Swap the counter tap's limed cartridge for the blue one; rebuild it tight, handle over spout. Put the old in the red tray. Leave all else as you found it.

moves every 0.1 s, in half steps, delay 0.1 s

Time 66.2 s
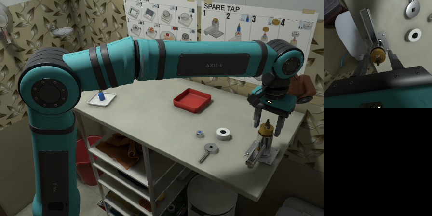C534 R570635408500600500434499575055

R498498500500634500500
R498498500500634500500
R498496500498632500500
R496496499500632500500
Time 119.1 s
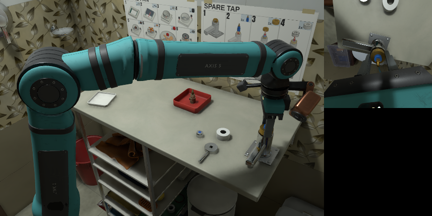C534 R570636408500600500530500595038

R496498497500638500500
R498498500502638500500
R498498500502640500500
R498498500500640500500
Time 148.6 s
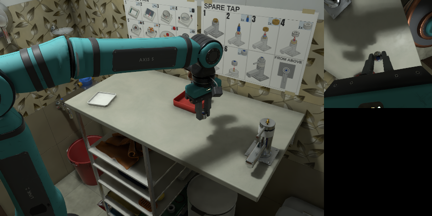C534 R526634431500600501418500443023

R612450438498460500500
R619460435498458500500
R621468434500458500500
R617472435500460498500
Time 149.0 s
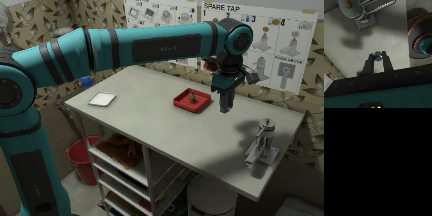C534 R545623422500600500434500425023

R608482439498460498500
R592492447498460498500
R567506463498460500500
R541516477500460500500
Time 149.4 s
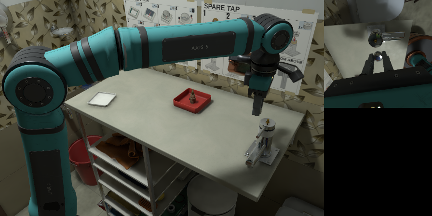C534 R564620411500600500455500411023

R518516489500466498500
R505508495500474498500
hold
R498498500500494500500
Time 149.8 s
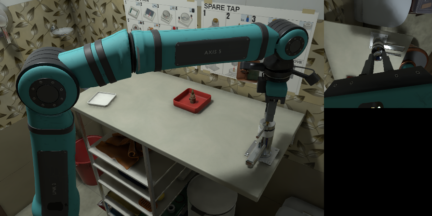C534 R570623408500600500475500403023

hold
hold
hold
R496500497
R496502497
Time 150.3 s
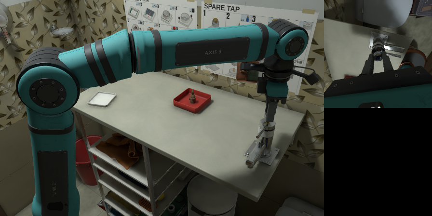C534 R570623408500600500477500403023

R496504497
R498504498
R498506500
R498508500
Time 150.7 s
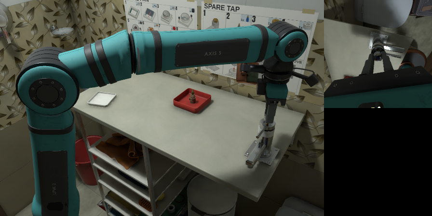C534 R570624408500600500477500403023

R498508500
R498506498
R498504498
hold
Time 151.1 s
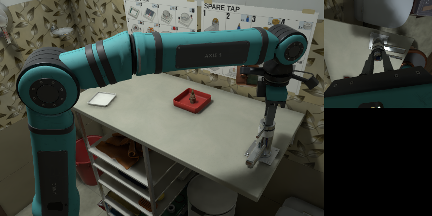C534 R570626408500600501477501403023

hold
R496500497500544500500
R496500497500588500500
R496500497500624500500
R496500499500632500500
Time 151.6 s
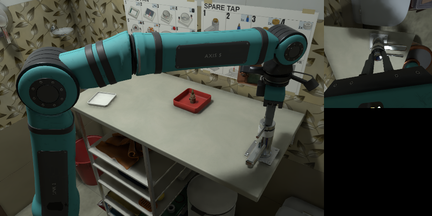C534 R570626408500600501458501409023

R496500499500634500500
R496500499500634500500
R496500499500634500500
R496500499500634500500
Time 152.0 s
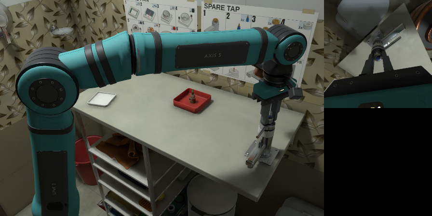C534 R570626408500600500406500467023

R496500499500636500500
R496500499500636500500
R496500499500636500500
R496500499500634500500
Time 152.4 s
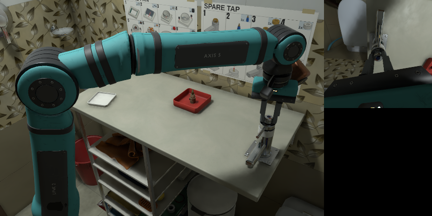C534 R570626408500600500411500545023

R498500500502634500500
R498500500502634500500
R498500500502634500500
R498500500502634500500
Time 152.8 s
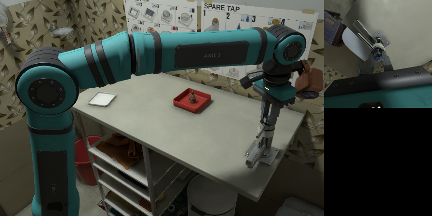C534 R570626408500600500470500595023

R498500500502634500500
R498500500502636500500
R498500500502636500500
R498500500502634500500
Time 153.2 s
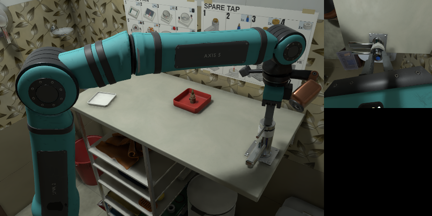C534 R570626408500600500548500588023

R498500500502634500500
R498500500502634500500
R498500498502636500500
R498500498502634500500
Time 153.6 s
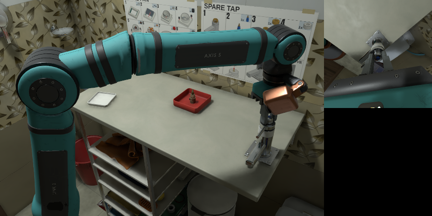C534 R570626408500600500596500527023

R498500498502634500500
R498500498500634500500
R498500498500636500500
R498500498500628500500
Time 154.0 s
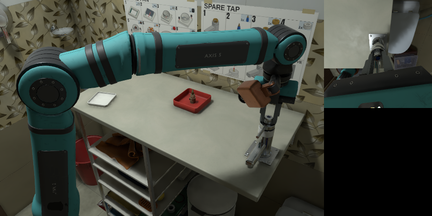C534 R570626408500600500586500449023

R498500498500590500500
R498500498500546500500
hold
hold
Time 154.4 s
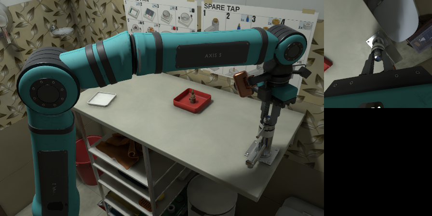C534 R570626408500600500544500410023

hold
R498496500
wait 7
R496498497500458500517
R496498497500414500500
